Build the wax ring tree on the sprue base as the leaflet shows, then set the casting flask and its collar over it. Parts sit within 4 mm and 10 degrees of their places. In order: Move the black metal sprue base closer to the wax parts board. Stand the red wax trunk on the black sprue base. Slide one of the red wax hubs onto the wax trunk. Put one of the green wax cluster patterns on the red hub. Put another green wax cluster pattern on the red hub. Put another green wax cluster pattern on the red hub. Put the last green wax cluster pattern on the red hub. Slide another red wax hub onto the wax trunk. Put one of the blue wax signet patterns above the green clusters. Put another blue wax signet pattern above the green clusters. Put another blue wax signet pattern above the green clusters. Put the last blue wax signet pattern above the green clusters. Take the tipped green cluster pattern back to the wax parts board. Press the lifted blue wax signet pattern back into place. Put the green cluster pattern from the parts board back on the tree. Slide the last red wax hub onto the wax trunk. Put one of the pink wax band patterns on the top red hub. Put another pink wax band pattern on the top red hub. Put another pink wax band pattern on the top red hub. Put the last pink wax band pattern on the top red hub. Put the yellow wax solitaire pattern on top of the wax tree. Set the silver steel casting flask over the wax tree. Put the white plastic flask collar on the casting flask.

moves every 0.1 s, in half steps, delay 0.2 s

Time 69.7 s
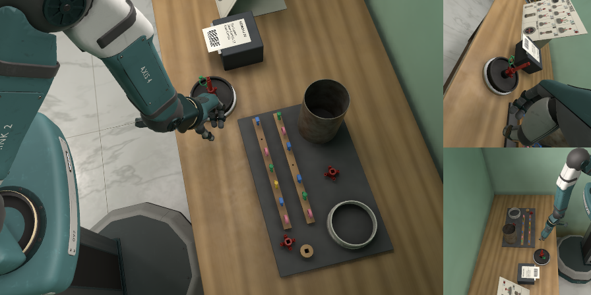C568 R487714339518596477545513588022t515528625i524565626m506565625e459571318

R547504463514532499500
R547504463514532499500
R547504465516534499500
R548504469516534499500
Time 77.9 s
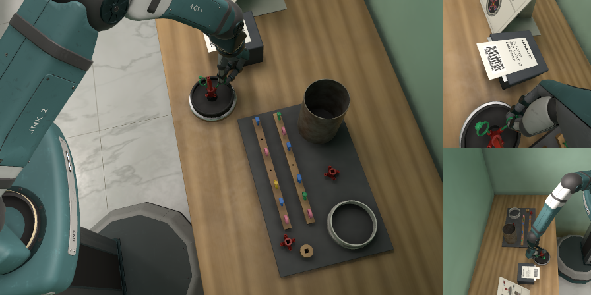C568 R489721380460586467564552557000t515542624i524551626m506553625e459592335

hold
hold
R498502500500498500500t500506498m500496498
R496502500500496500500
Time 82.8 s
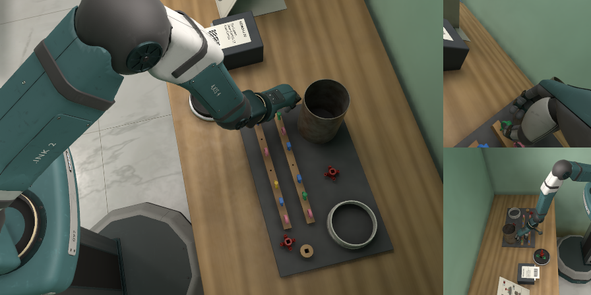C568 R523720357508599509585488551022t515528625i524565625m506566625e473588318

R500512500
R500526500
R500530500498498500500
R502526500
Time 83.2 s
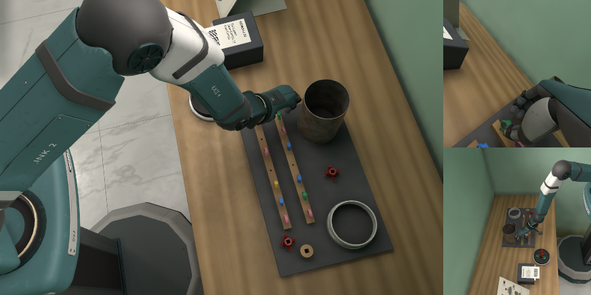C568 R523722356508599509585489551022t515528625i524565625m506566625e473591318

R500514500500500500500
hold
R500500500
hold
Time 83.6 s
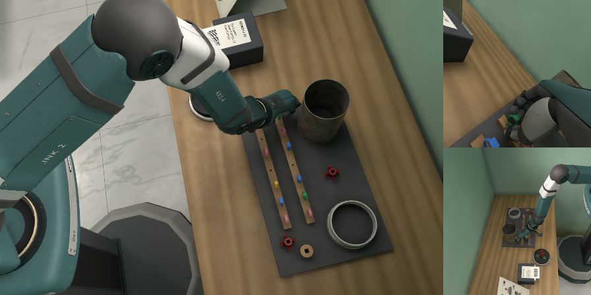C568 R523727356508599509585489552022t515528625i524565625m506566625e474594319

Rt500507500i500495500m500495500
hold
Rt500507500i500495500m500495500
Rt500506500i500495500m500495500
Rt500505500i500495500m500495500
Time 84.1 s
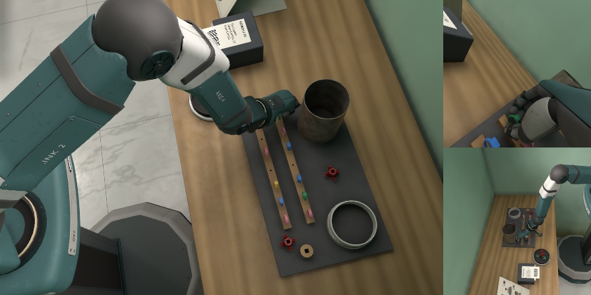C568 R523727356508599509585489552013t515534625i524561625m506561625e475594319

Rt500505500i500495500m500495500
Rt500506500i500495500m500495500
Ri500495500m500495500
Rm500497500
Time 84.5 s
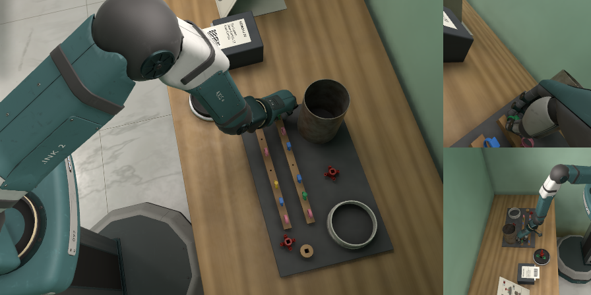C568 R523727356508599509585489552001t515539625i524556626m506556625e475594319

Rt500505498i499498499m500498499
Rt501508497i499497498m500497498
R498500500498496498500m500497497
R500500502494492496500t501508497i499495498m499495497
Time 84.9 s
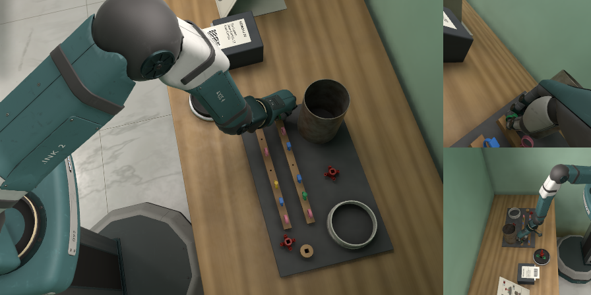C568 R523727356508599509585489552000t515542625i524554626m507555626e475594319

R498498502490488495500
R498498502488486493500m499494498
R498498502490486493500
R498498502492488493500
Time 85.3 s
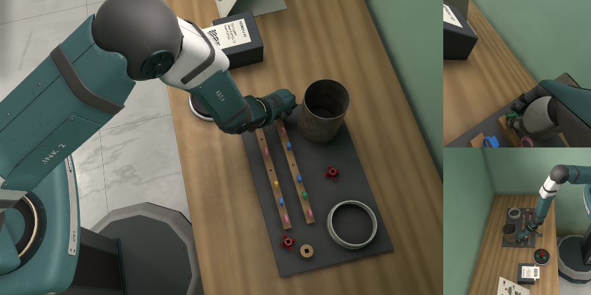C568 R523727357510599505581489558000t515543624i524554625m506555625e474594319

R498498500494490496500
R498498500494494496500
R498496500498496498500
R498492500
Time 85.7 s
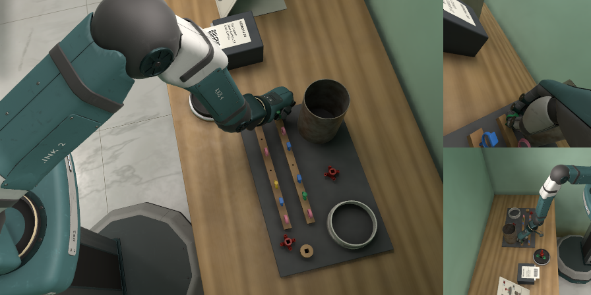C568 R523727357515599500575489565000t515543624i524554625m506554626e474594320

R498486500
R500478500
R498476498
R500482498t500506499i499496499m500496498
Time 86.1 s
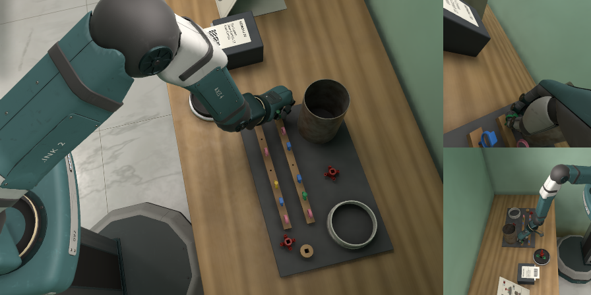C568 R523725357516599500574488566000t516543624i524553625m506554626e473591319

R502490498t499504499
hold
Rm500497498
hold
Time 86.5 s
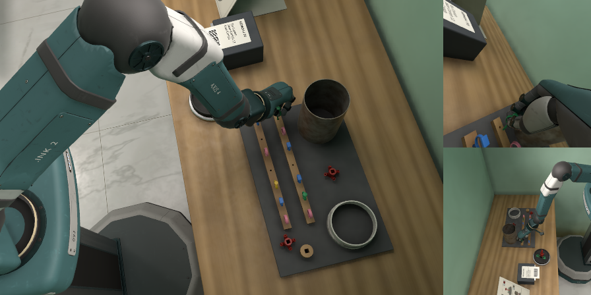C568 R523722357516599500574488566000t515543624i524553626m506553625e472589319

R500498500
R496492502496496500500
R492484501492490497500
R488480501486482495500
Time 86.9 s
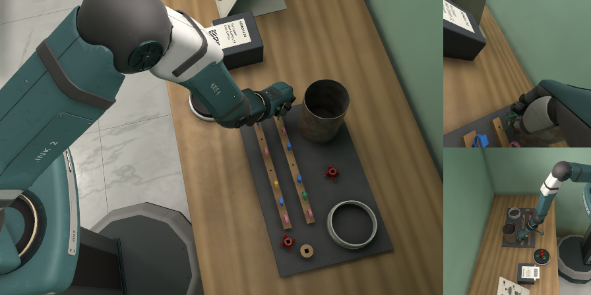C568 R523721357515599499574489566000t515543624i524553626m506553625e472588319

R484478503480476495500
R480482503478472494500
R478484502478472494500
R476488504478470494500
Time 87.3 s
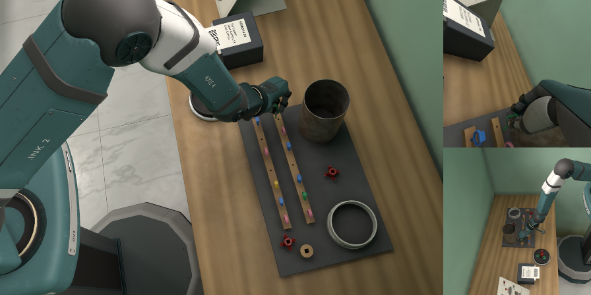C568 R520717357520598491563494577000t515543624i524553626m506553625e469583319

R478488504478470494500
R478490504478470494500
R476492502480470497500
R476492502480470497500
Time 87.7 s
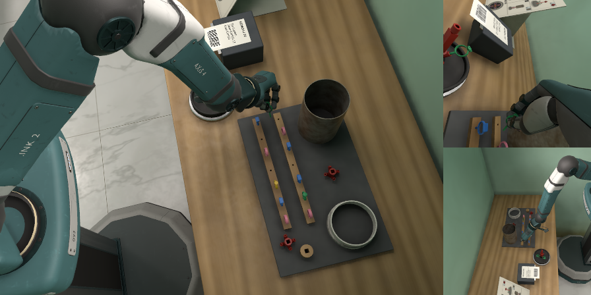C568 R515714357528594481544505589000t515543624i524553626m506553625e465580320

R476492502480468495500
R476492504480468497500
R476494504480468497500
R476496502480468497500
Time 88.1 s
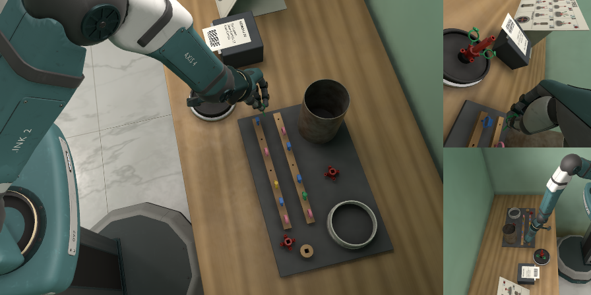C568 R511712357537589474523518596000t515543624i524553626m506553625e462577321

R474496502482470499500
R474494502482470499500
R476494502482468499500
R474496502482466499500
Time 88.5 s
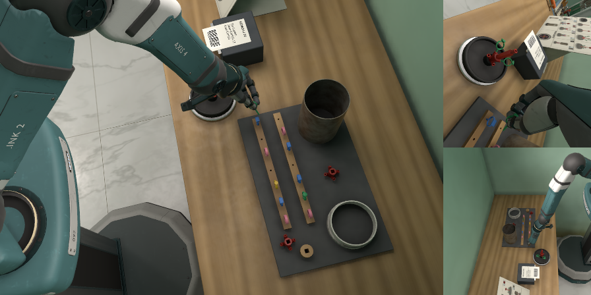C568 R505711357547584471498533594000t515543624i524553626m506553625e459575322

R474498502482466499500
R474498502482468501500
R474498502484468501500
R474498502484468501500
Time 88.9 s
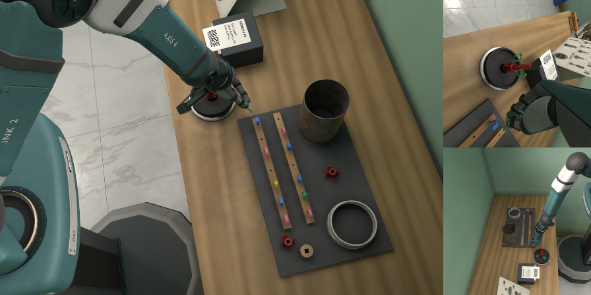C568 R500710358554580473478545587000t515543624i524553626m506553625e456573323

R472500500484466501500
R472500502484466501500
R474500502484466503500t501505499
R476500502484468503500
